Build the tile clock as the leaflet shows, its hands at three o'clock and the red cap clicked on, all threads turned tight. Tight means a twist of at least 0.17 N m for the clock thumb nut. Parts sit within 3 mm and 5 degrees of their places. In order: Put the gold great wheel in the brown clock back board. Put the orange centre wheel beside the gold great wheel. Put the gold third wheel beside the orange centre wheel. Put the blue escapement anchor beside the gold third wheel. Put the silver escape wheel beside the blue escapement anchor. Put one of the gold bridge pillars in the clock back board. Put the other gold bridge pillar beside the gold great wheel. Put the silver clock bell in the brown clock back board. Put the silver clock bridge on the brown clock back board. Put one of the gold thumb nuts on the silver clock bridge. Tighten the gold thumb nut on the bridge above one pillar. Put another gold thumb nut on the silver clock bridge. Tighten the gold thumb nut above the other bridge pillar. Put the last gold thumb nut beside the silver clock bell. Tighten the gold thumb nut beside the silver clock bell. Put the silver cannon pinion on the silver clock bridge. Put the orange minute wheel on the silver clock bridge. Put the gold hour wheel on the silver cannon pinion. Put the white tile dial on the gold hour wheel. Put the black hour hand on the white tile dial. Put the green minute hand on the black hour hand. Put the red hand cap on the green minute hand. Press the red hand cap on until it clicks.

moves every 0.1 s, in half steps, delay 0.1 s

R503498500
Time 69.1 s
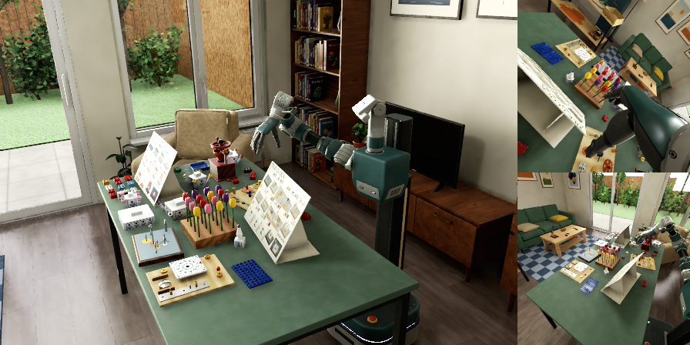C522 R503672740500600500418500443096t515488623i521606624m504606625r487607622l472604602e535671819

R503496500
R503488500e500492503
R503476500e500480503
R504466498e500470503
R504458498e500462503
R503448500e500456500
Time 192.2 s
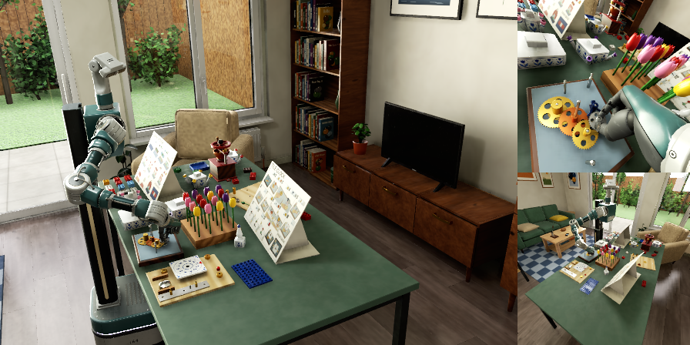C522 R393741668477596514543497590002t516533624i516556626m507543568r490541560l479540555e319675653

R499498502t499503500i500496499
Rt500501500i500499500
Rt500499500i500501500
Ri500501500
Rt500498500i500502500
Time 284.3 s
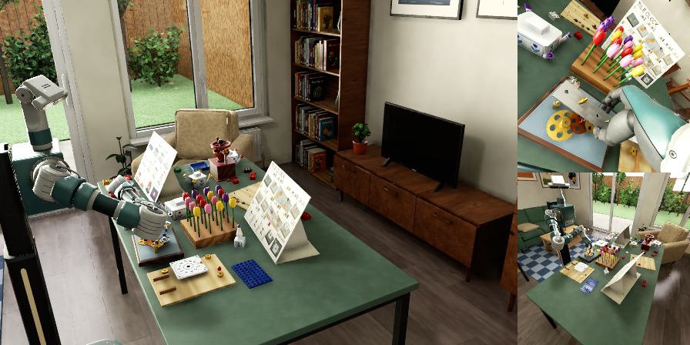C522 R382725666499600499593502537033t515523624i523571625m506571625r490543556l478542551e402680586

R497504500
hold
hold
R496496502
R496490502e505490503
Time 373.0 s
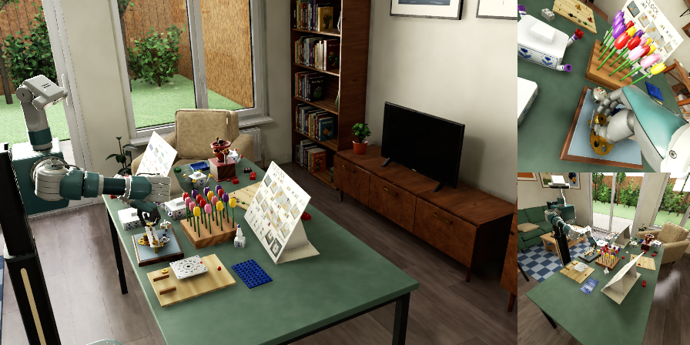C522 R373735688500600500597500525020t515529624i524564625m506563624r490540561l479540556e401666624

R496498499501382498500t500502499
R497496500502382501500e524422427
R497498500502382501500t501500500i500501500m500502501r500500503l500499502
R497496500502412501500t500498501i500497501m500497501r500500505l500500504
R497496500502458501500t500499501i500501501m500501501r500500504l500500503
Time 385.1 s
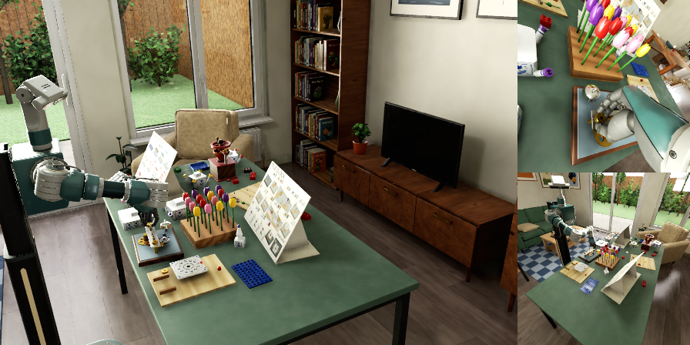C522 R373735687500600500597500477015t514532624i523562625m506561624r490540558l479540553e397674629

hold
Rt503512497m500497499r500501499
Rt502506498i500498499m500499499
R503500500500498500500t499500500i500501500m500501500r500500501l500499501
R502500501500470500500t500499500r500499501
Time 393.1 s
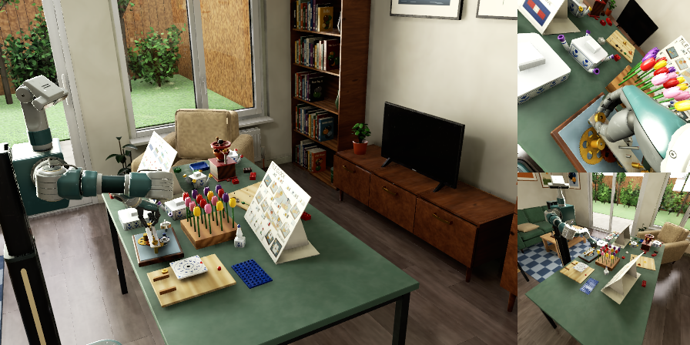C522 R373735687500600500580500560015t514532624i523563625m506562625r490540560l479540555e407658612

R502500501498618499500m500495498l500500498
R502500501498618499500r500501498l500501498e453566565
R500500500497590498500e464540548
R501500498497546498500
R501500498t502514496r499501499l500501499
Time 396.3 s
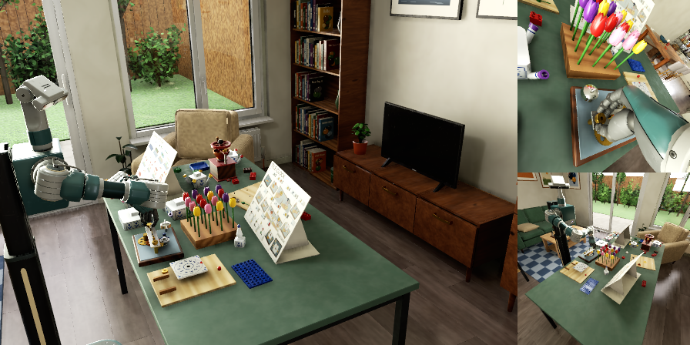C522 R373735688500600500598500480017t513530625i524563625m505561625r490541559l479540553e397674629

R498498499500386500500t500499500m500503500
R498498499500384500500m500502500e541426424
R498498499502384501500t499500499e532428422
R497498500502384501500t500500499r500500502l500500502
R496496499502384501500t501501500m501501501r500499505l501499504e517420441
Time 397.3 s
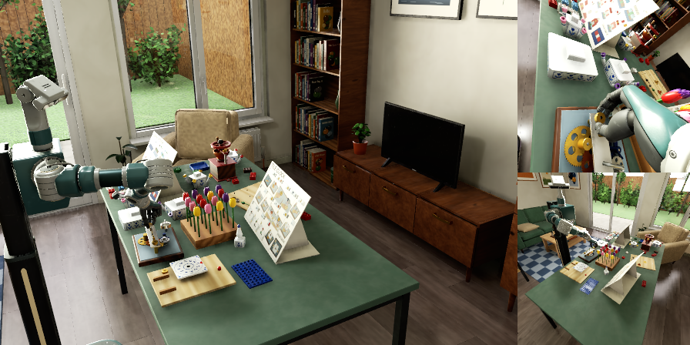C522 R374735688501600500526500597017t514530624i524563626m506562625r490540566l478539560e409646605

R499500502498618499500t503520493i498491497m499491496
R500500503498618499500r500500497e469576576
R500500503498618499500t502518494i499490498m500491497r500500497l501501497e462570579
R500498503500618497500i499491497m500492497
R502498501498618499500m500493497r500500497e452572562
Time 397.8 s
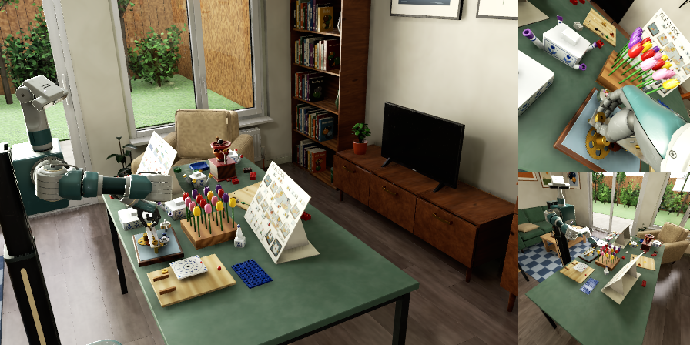C522 R373735687499600500595501532014t514532624i523562625m506561624r490540562l479539556e403665620

R502500501498590499500t503520493r500500497l500500498
R500500500497546498500
hold
Rt505520493i499493498r499501498l500501498
Rt505519494l500501499
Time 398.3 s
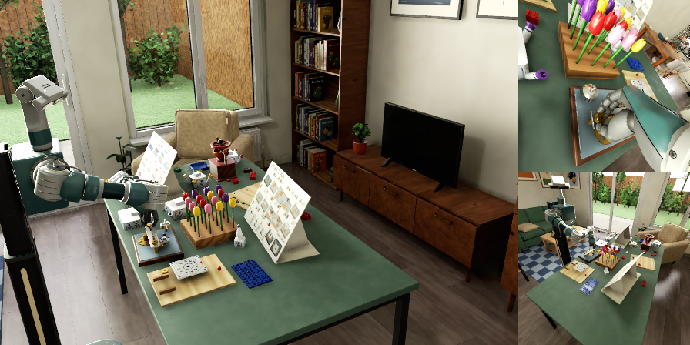C522 R373735687500600500596500472014t512532624i524561624m506561624r491540558l479540553e396676629

Rt502509497i499497499m500497498r500501500
R503498500501500498500t499500500i499500500m500501500r501499501l500499501
R503498500501470498500t499499500i500501500
R502498501501426498500t500499500i500502500m500502500e532452468
R500500500500396500500i500502500m500502500
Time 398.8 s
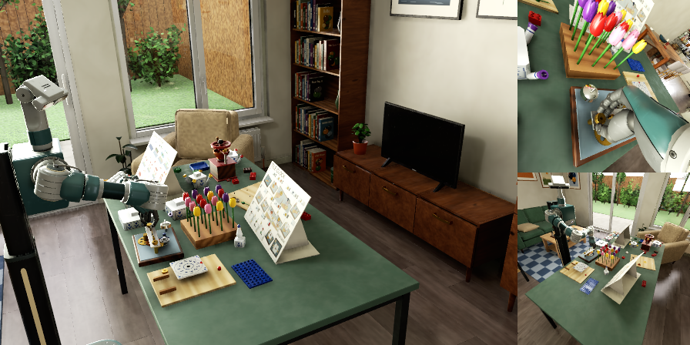C522 R373735688500600500598500480017t512530624i523562625m506562624r491540558l478540552e397675628

R498498499500386500500i500501500e545426436
R497498498502384501500i500499500e543420425
R498498499503382500500i500499500
R497498500503382500500t500500499m500501500r500500501e526424423
R496498499502384501500t502500501i500502501m500501501r499500503l501500502
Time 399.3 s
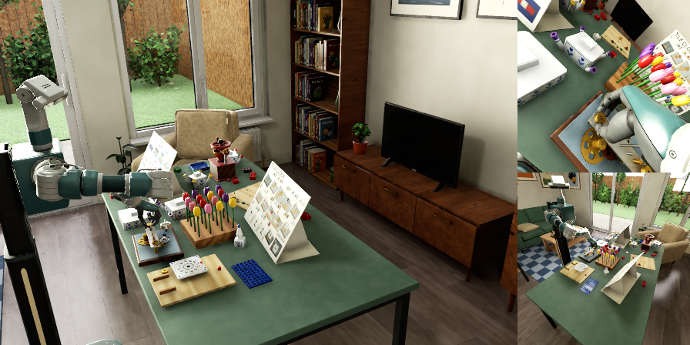C522 R374735688500600500571500570019t513529624i524563625m506564624r491540558l478540553e407657612

R497496500502414501500t502502501m500499501r499501508l500499507
R499496502502458501500t502508499i499497499m500497499r499501506l500500505
R496498502502518501500t502517495i499490497m500492497r500501500l500501501e501510498
R499500502500574500500t502518494i499490497m500491497l501501497
R499500502500606500500t503518494r500500497e488576542
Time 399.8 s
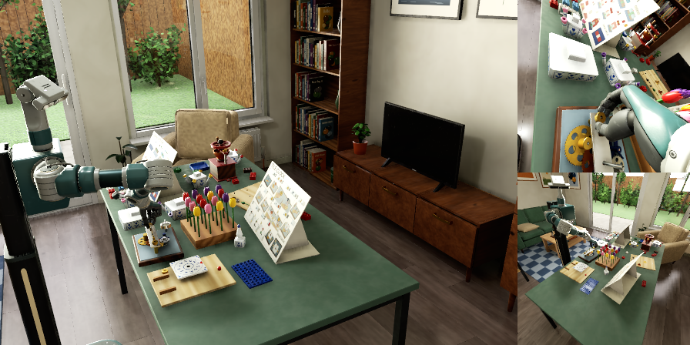C522 R374735688500600500526500597016t514532624i523563625m506563625r490540564l478539558e409646605

R499500502498616499500t504519493i498491497m499491496r500500497l501501498
R499500502498588499500t505519493l500500498e479554558
R499498502498544499500r500500497l500500498
R502498501l500500498
Rr500501497l500501498
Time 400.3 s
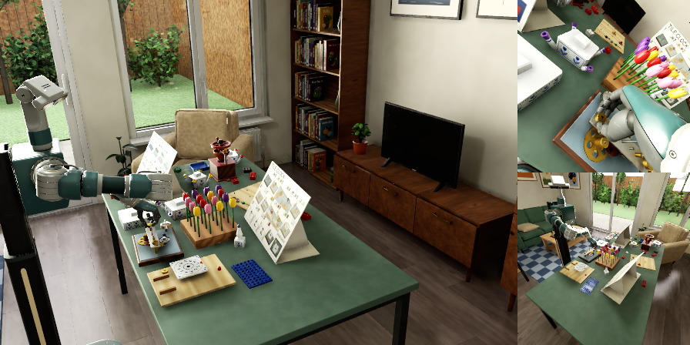C522 R373735688500600500585500553013t512533624i524562625m505562624r490540560l479540554e405661616

R502498501501502498500
R502500501498532499500
R502500501498576499500t507519493r499501499l500501499e474544548
R503500502498606499500
R503500500498616499500e454566558
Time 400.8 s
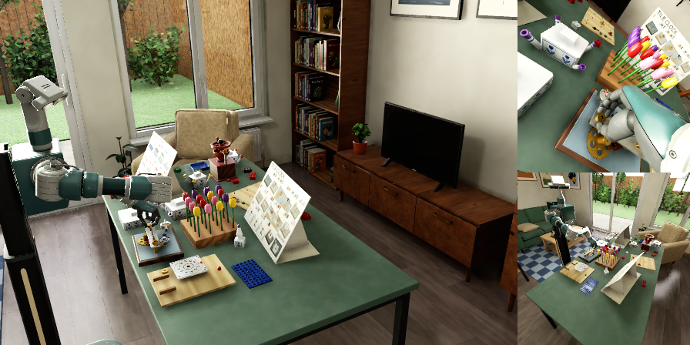C522 R373735688499600500595501531013t512533624i524562625m505561624r490542557l478541551e403666621

R502500497498590499500e466540545
R502498497497546498500t509520493r500501499
R501498496498514499500
hold
Rt511519493m500492497
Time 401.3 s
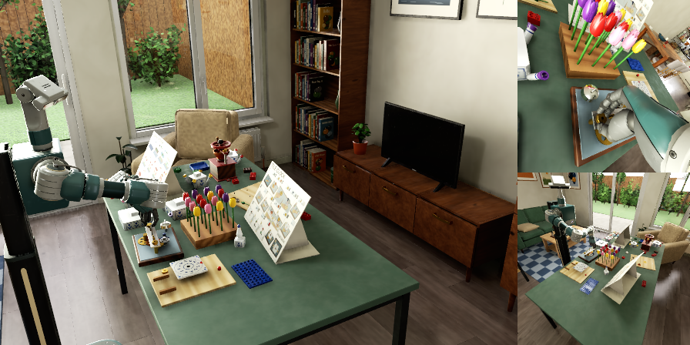C522 R373735688500600500596500473013t510533623i524560624m505561624r490543556l478542551e396674630

Rt505509498i499497499m500496499
Rt499500500i500501500m499500500
Rt500499500m500501500
R501500496t500499500i500501500m500502500
Rt500499500i500501500
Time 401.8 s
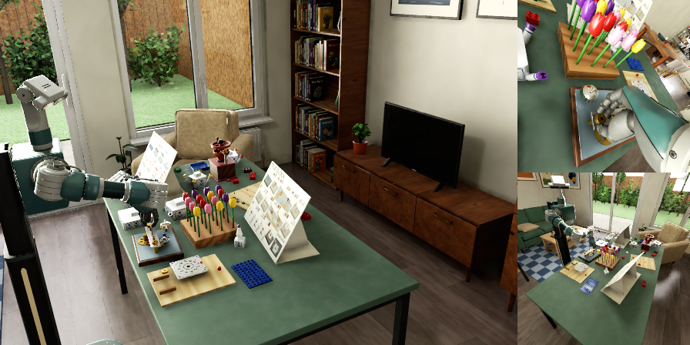C522 R373735688500600500596500472016t510531624i524562624m505562624r490543556l478542551e396674630

Rt500500499m500501500
R499500502500478500500t500501499
R499500502500442500500i500499500
R498498499501416498500e535444464
R498498499501408498500t500502500
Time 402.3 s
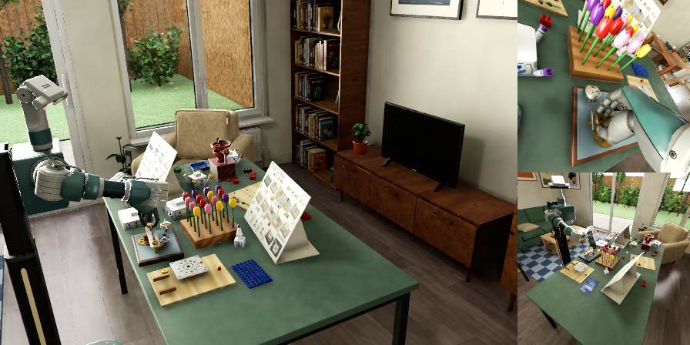C522 R373735688500600500599500490019t510529623i524563624m505564624r490543556l478542551e398672627

R498498499500430500500
R498498499500466500500
hold
Rt504500501i500502501m501501501r500499502l500499502
Rt505499501m501497501r500498510l501497509
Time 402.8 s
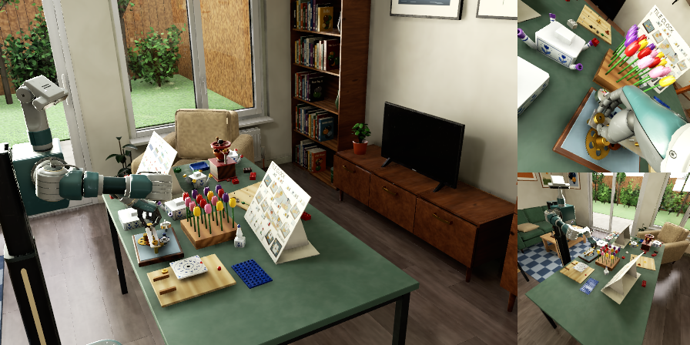C522 R374735687501600500593500537018t510530624i524562625m505564624r490543556l478542551e404663620

Rr500498510
Rm500495500
Rm500495500
Rm500495500
Rt501508498i499496499m500497498
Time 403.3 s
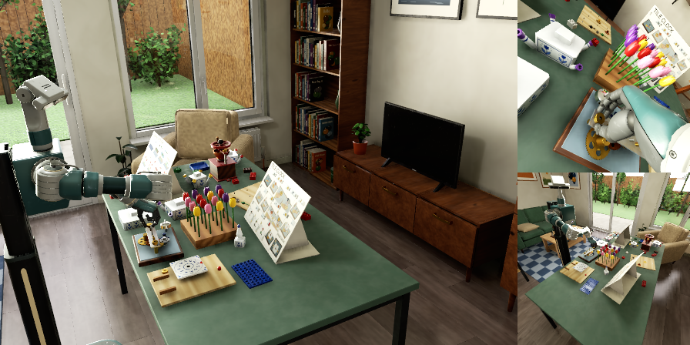C522 R374735687500600500593500537018t514529625i524564626m506559626r490540566l479539560e404663620

Rt502516496i499493498m500495497r500500497l500500497
Rt502520494i499491498m500493496l501500497
R496500502500522500500t503519494i499492498m500491496r500500497e493510514
R498500503500558500500t503521493i498490497m499490495r500500497l501501497
R498500503500584500500t504524491i498489496m499488494e469548544
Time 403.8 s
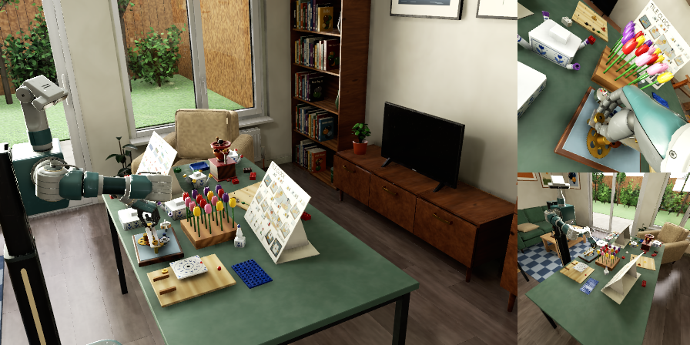C522 R374735687500600500596500527013t513532624i524561625m507559625r490540563l479539557e403664621

R499500502500592500500t507527489i498488495r500500497l500500498
R499500502498572499500t510529488i497488495m500487493r500501497l500500498
R500498500498536499500t514528488m499487493l500500498
Rt516527489m499486493r500501497l500501498
R499498502500502500500t517527489i498488495l500501498
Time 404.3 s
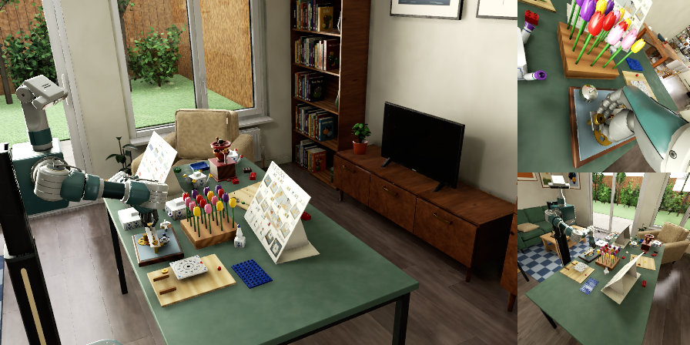C522 R373735687500600500596500472008t506535622i523560624m506556624r490541558l479540553e396675629

Ri498486495
R498498506t508513496i499493498m499494497l501500500
Rt499500500i499500500m499500500r500500501l500499501
Rt499499500i499501500m499501500
Rt500499500i500502500m499502500
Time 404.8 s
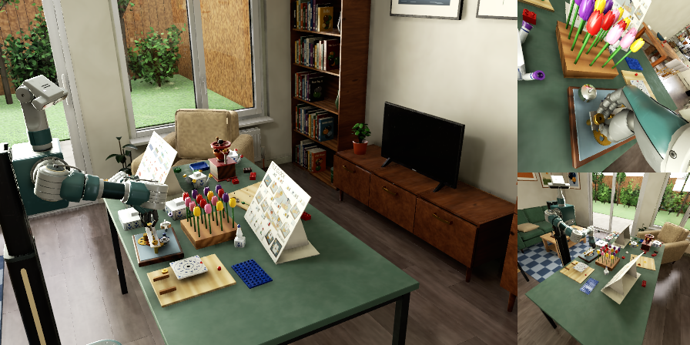C522 R373735687500600500596500472011t505533623i523560625m507557624r490541557l478540552e396675629

Rt502499500i500502500m500502500
Rt502498500i500503500m500503500
Rt506495501i500505500m500508500r500499502l500500503
Rt509494501m500508500r500498503l501500503
Rt510495501m500505501r500499506
Rt505499501i500501501l501500502
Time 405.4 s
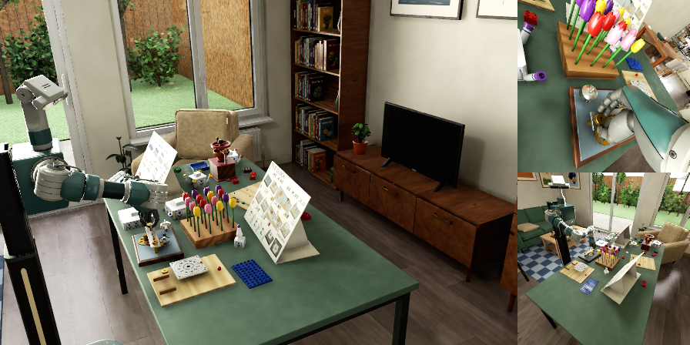C522 R373735687500600500596500472023t510527623i523566625m506565624r490540560l478540555e396675630

hold
Rt499501500r500500502l500500502
Rr500500502
Rl500500502
hold
R497492500e503488502
R497480500l500499501e507478505
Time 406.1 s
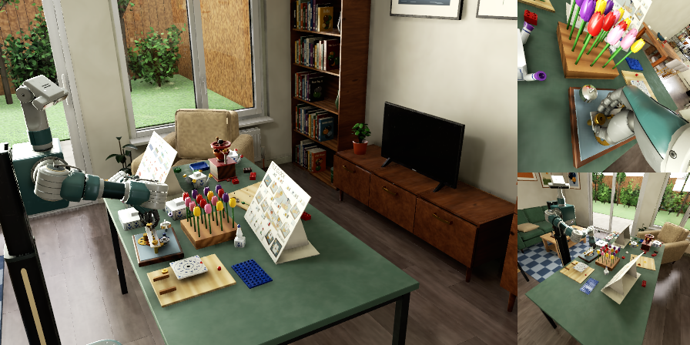C522 R373735687500600500596500472026t515526624i523567626m506567625r490540566l479540559e396675629

R500458500500498500500e514452507
R501434498500496500500t500499500i500501500m500501500e520422509
R504426491500486500500e526396501
R506434480500474500500m500501500e525400486
R509458472500466500500e524428466
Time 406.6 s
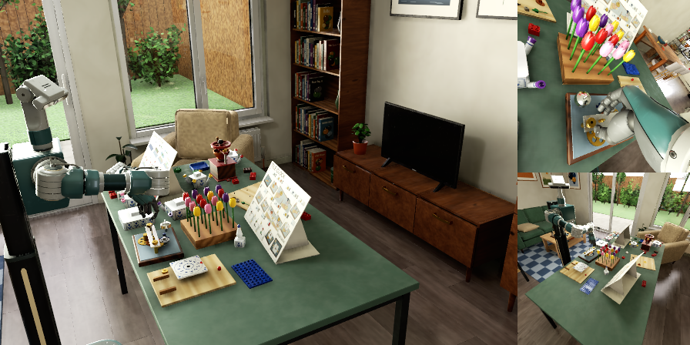C522 R374723687500600500597500476027t515526624i523568626m506567625r490540566l478539560e400660631

R511480471500462500500e522458454
R512496472500460500500e522472447
R511500471500460500500e520478443
R511498471500460500500e519472440
R511498471500460500500
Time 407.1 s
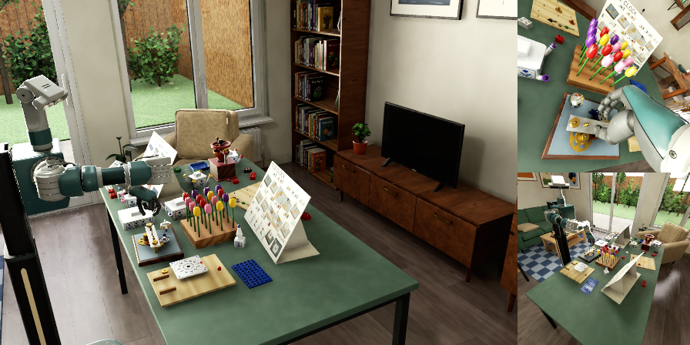C522 R377717679500600500600500510028t515525624i523568626m506568625r490540566l478539560e406647619

R511500471500460500500e517492427
R511498474500460500500
R511500471500460500500
R511500474501462498500
R509500472500462500500
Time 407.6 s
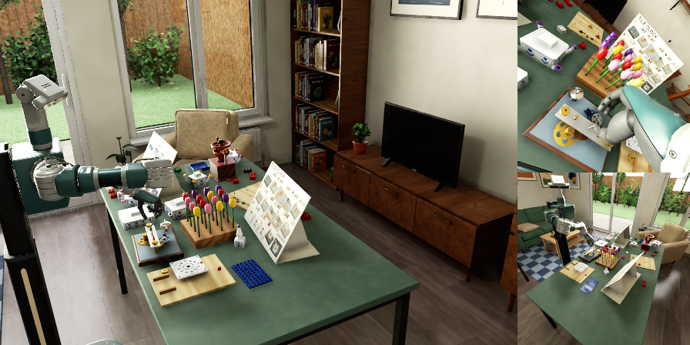C522 R381717672500600500590500544028t515525624i523568626m506568625r490540566l478539560e409643601

R511498474502460501500
R511498471502460501500
R511498471501462498500e489478422
R509500472501462498500e487474425
R511500474500460500500e481480426
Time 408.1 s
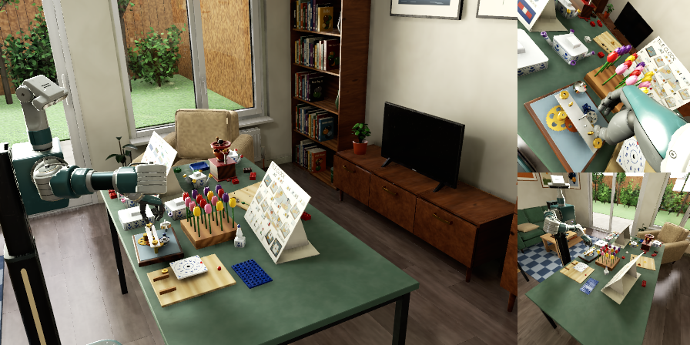C522 R384717664500600500569500573028t515525624i523568626m506568625r490540566l478539560e408638581

R512498472500460500500e478486419
R512498472502460501500e474494421
R512498472502462501500e473502427
R512498472500462500500e472508435
R512500472500460500500e472510442
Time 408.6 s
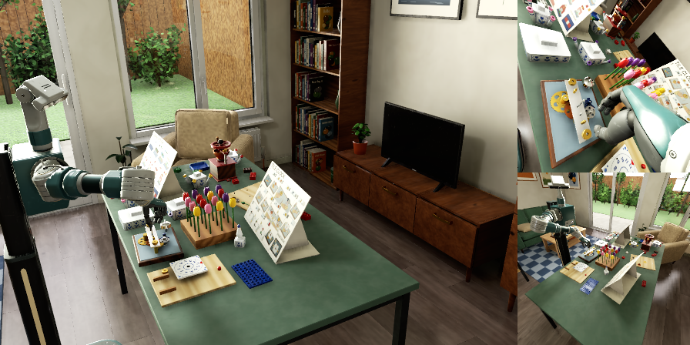C522 R388717657500600500539500592028t515525624i523568626m506568625r490540566l478539560e403635562

R511500474501460498500e474508450
R512500472501460498500e476502454
R512500472501460498500e478504465
R514500473501460498500e480512466
R511500474498460499500e483518471
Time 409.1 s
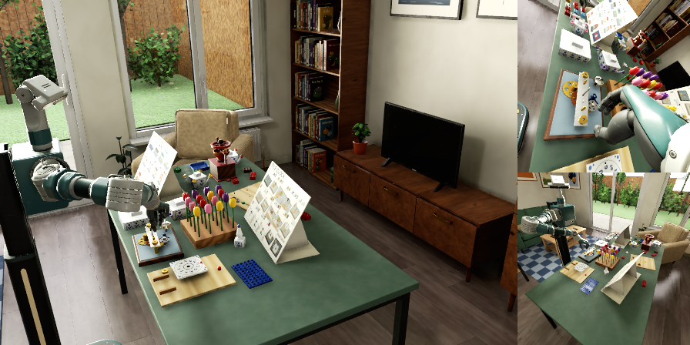C522 R391717649500600500504500600028t515525624i523568626m506568625r490540566l478539560e396637550

R512500472498460499500
R509500472500460500500
R511498474501460498500
R509500472500460500500
R509500472500460500500
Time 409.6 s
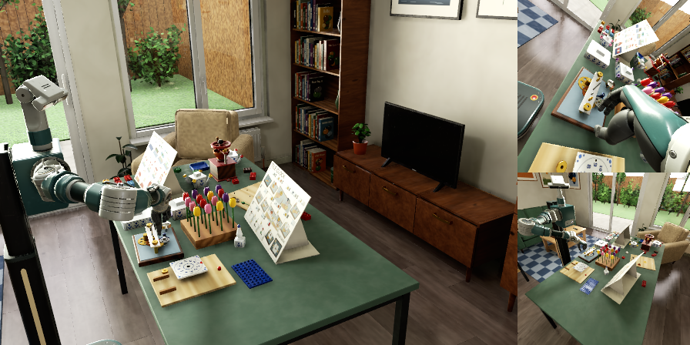C522 R395717641500600500469500595028t515525624i523568626m506568625r490540566l478539560e393640544

R509500472500460500500
R512500472500460497500
R512500472498460499500e506500509
R512500472498460499500
R511500474500460500500
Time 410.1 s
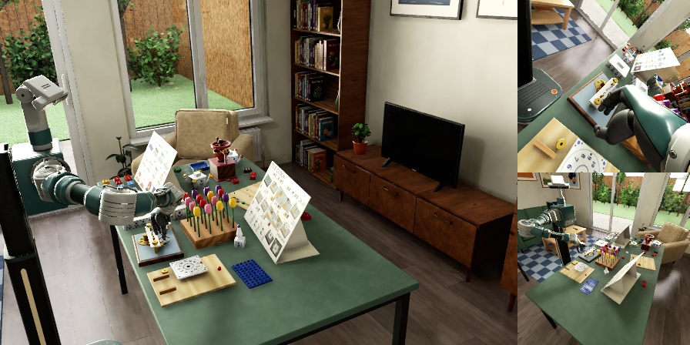C522 R398717634500600500438500578028t515525624i523568626m506568625r490540566l478539560e393643544

R509500472500460500500
R511500471500460500500
R511516471498460499500
R511540474498460499500e517512521
R508564479498468499500e518514527
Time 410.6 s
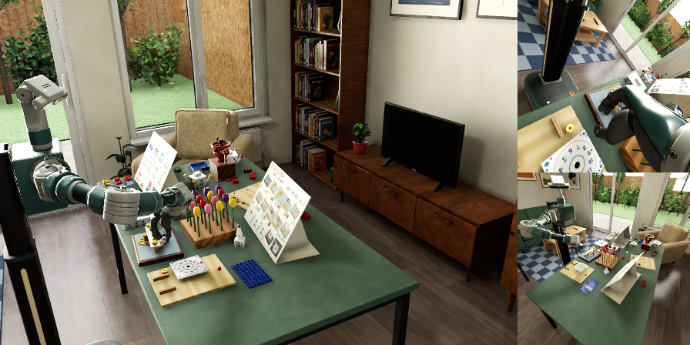C522 R401718626500600500414500551028t515525624i523568626m506568625r490540566l478539560e395644547

R505576486500480500500
R500568493
R497548498
R497524500500498497500
hold
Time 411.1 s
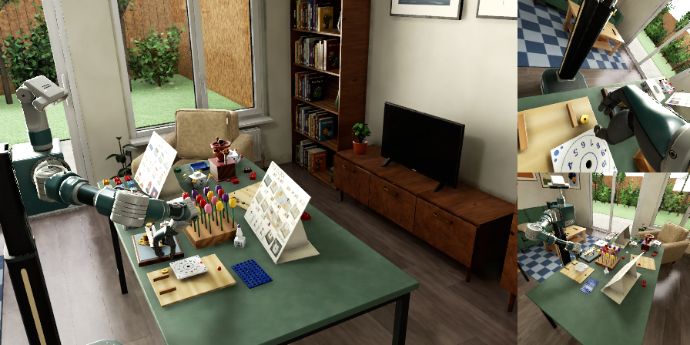C522 R403735623500600500407499537028t515525624i523568626m506568625r490540566l478539560e398649552

R499500502
R497500500500502500500
hold
hold
R499498502
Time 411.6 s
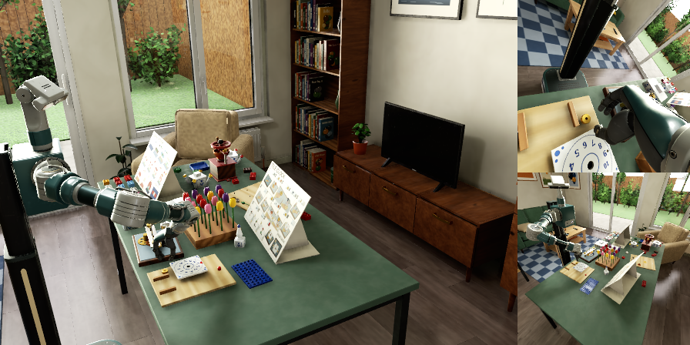C522 R403736623500600500407500536028t515525624i523568626m506568625r490540566l478539560e398650553

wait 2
R497500500
R496506499
R494514498
R492530494
R491542489
R490542486e500512503
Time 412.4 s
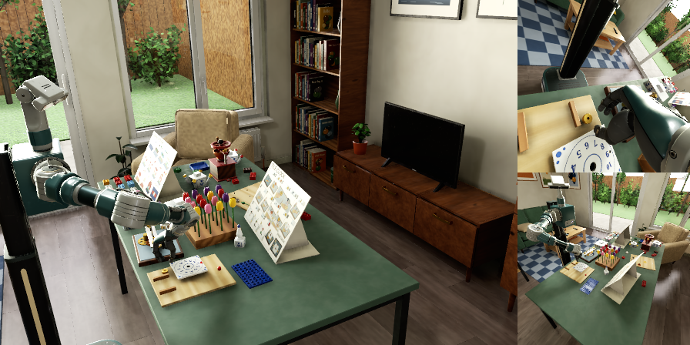C522 R403739622500600500407500537028t515525624i523568626m506568625r490540566l478539560e398651553

R491536489
R495524494
R497516498
hold
hold
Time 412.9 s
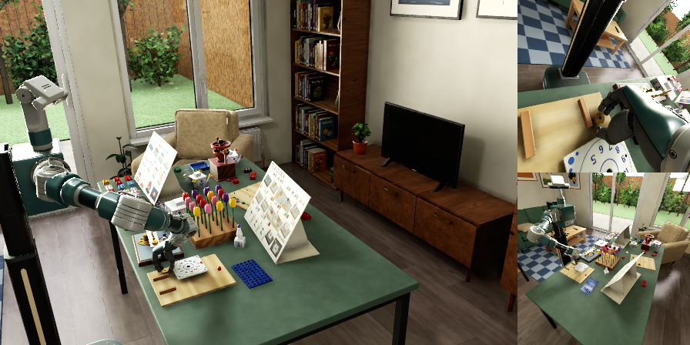C522 R401748620500600500407500537028t515525624i523568626m506568625r490540566l478539560e399654554

R497498500
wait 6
R496500499t500502500i500496500m500498500
Rt500505500i500494500m500495500
Ri500494499
Rt500504500i500494499m500495500
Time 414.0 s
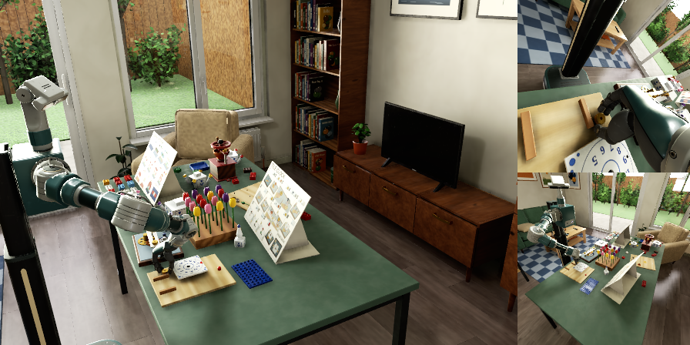C522 R401748619500600500407500537023t515527624i523565626m506566625r490540566l478539560e398654554

Rt500499500i500494500m500495500
Ri500501500m500495500
Rt501502500i500499500m500500499
Rt501509498i500498499m500500499r500501499l501501499
Rt501511498i499496499m500499499r500500497l501501497
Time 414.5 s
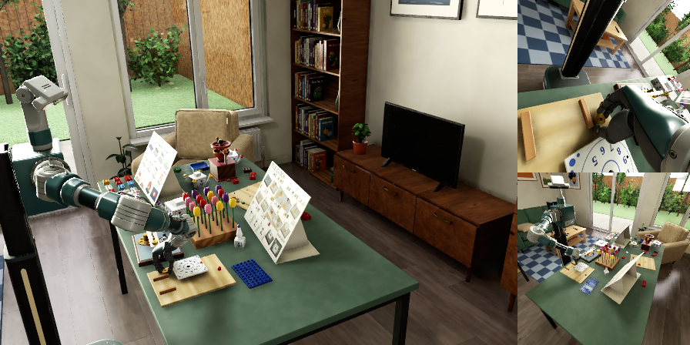C522 R401748619500600500407500537018t515527624i524561626m506560625r490540566l478539560e398654554

Rt501509498m500497499
Ri499495498m500496498r500500497l501500497
Rr500500497
Ri499494498m500496499r500500497l500500498
Rt501508498r500500497l500500498
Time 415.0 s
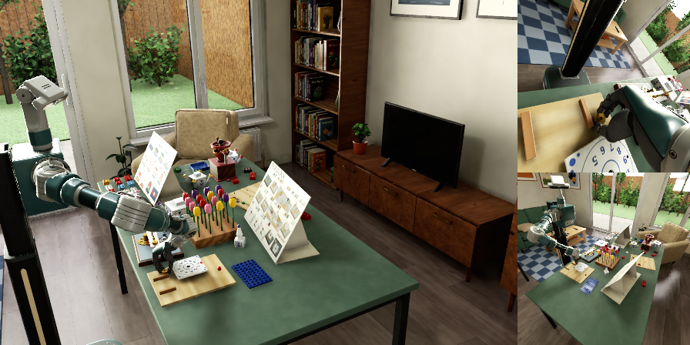C522 R401748619500600500407500537016t515530624i524561625m506561625r490540562l479539556e398654554

Rr500500497l500500498
R497496500l500501498
R497488500r499501498l500501498
R499474502
R499452502
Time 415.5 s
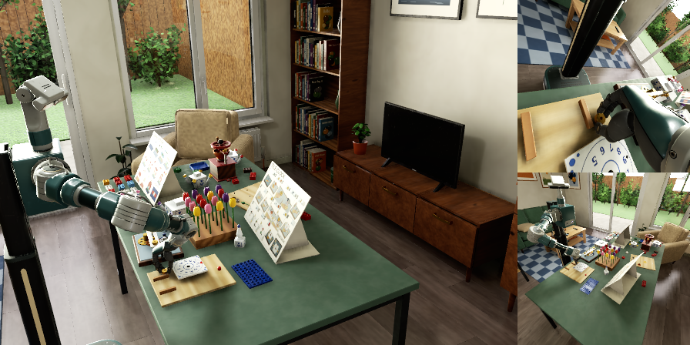C522 R401747619500600500407500537016t515530624i524561625m506561625r490540558l479540552e398654553

R498430506500502500500t500509498r500501499l500501499
R496410517500508500500e491466482
R494402530500514500500e493462485
R491410548500524500500t501510497m500496498r500502499e499468492
R487430561499532502500t501511497m499495498e502478504
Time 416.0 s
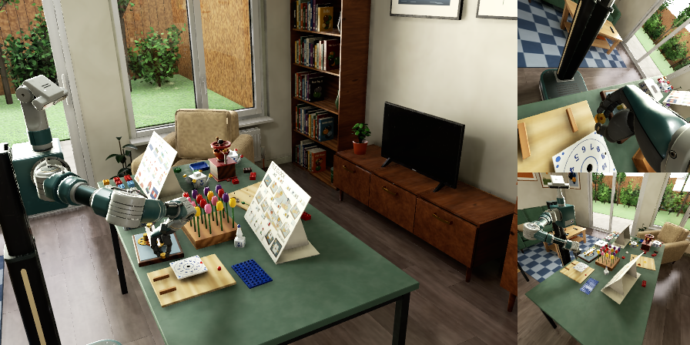C522 R401729623500600500409500541016t514530624i524561625m506561625r490541557l478542551e396646549

R484456572499538502500i499494498e508486513
R485478575500538500500e512492521
R485492575500538500500e514494525
R486498573500538500500e517492531
R484500572500538500500
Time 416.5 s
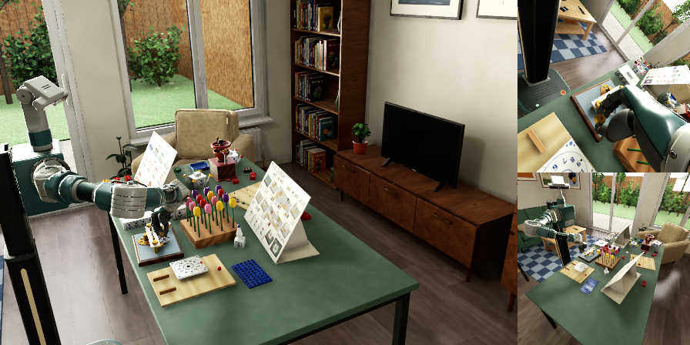C522 R398718640500600499426500568015t514530624i524561625m506560625r490543556l478542551e399642553

R484500572503538500500
R483498573503538500500
R486498573501538498500e519478550
R483498573500536500500e520468563
R483498573500536500500
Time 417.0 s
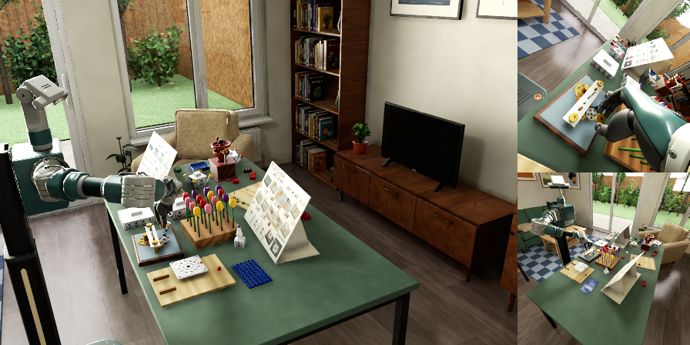C522 R395718659500600500454500589015t514530624i524561625m506560625r490543556l478542551e404639564

R484498572500538500500e515472566
R484500572500538500500e513492565
R483500571500538500500e512512560
R483500573500538500500
R483500573500538500500
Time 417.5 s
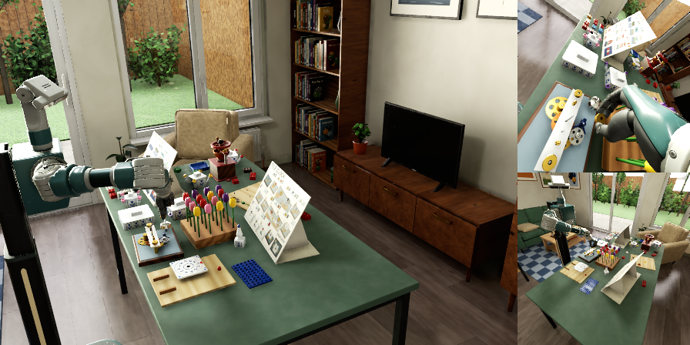C522 R392719678500600499485501599015t514530624i524561625m506560625r490543556l478542551e408634582

R484506572502538501500
R487524557502532501500
R490542542500524500500t501510497m500496498
R494544523t501511497e499540529
R496532509501504498500t500507498i500495499m501497499e499526512
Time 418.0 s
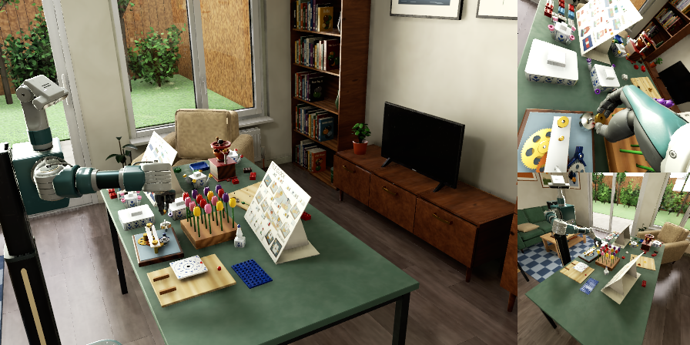C522 R389723694500600500514500599015t514530624i524561625m506560625r490543556l478542551e410645597

R497516500e500510500
hold
Rt501508498i499496499
hold
hold
